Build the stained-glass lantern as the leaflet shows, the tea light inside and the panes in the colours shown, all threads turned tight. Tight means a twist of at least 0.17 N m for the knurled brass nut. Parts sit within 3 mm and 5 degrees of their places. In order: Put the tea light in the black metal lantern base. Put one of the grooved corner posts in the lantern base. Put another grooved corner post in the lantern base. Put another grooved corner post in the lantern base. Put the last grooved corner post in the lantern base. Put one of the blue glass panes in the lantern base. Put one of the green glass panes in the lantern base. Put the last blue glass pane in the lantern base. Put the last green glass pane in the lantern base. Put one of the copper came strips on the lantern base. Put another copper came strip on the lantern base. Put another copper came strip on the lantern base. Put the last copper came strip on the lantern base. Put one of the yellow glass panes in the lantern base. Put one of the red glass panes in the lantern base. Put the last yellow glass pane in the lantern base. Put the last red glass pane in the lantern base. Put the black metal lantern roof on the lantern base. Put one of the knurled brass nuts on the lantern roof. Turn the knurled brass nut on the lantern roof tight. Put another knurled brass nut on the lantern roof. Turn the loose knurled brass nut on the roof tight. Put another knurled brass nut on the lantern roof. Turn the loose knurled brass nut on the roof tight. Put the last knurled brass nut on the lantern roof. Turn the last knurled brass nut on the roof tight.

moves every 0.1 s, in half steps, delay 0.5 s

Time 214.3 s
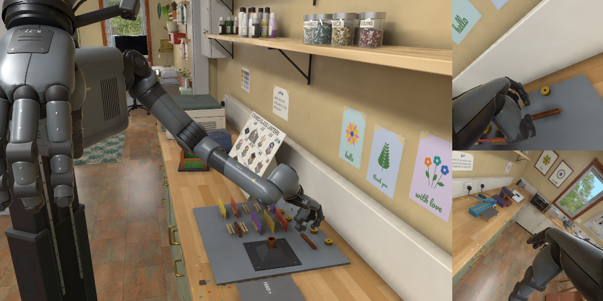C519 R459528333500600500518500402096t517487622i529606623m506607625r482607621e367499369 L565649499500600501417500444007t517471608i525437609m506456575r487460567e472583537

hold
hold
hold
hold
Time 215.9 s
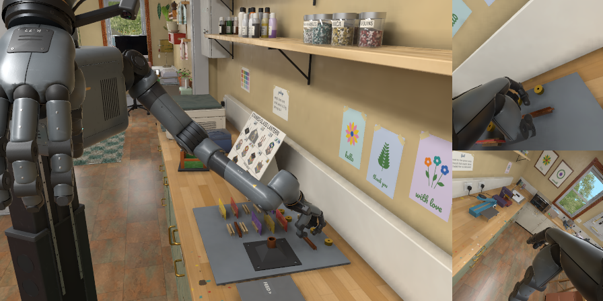C519 R459528333500600500518500402096t517487622i529606623m506607625r482607621e367499369 L565654498500600500417500444007t517471608i525437609m506456575r487460567e472584535

hold
hold
L500506502t500495500i499504500
hold
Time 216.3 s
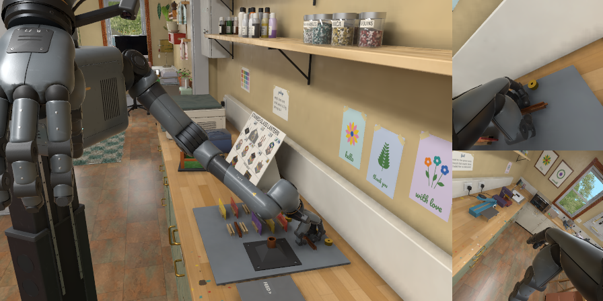C519 R458528333500600500518500402096t517487622i529606623m506607625r482607621e367499369 L564659497500600500417500445007t517471607i525437609m506456575r487460567e472583532

Li499505500
Li499505500
hold
Lt500498500i499505500
Lt500497500i499504500
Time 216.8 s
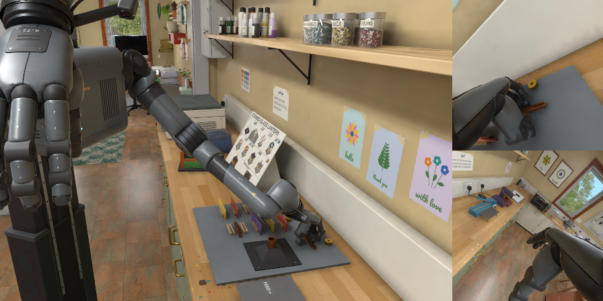C519 R458528333500600500518500402096t517487622i529606623m506607625r482607621e367499369 L565659497500600500417500445004t517468607i525439609m506456575r487460567e472583532

Lt500500501i500499500
Lt501499499i500501499r500500499
Lt501497499i500504498m500500497r500500497
Lt501497499i500505498
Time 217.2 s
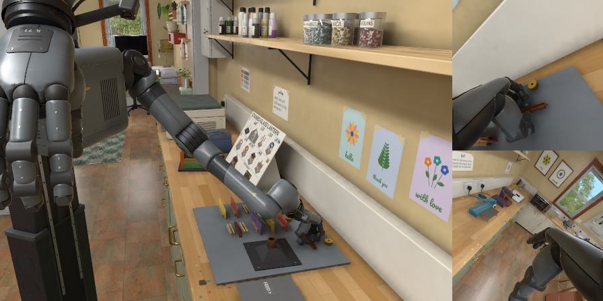C519 R459528333500600500518500402096t517487622i529606623m506607625r482607621e367499369 L565659497501600500417500445000t517466607i525443609m506456575r487460567e472583532

Lt501496499i500505498m500500497r500500497
Lm500500497r500500497
L498502500i500505498m500500497r500500497
L498492500m500500497r500500497
L498476502
